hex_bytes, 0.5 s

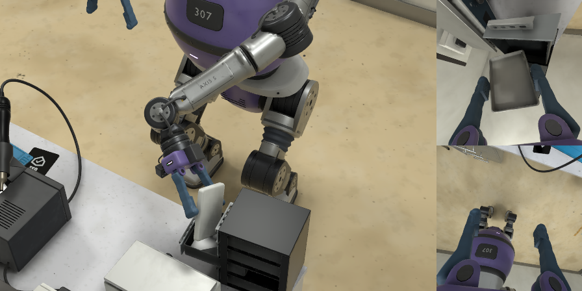R -253 989 1365, 0 100 0, -85 0 53, 100. L -40 1164 946, 42 51 -75, 56 50 66, 79. Camera 1312, -1 72 69, 100 1 0

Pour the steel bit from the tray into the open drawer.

8007FF8008008008000008F38027C983A4E693D428
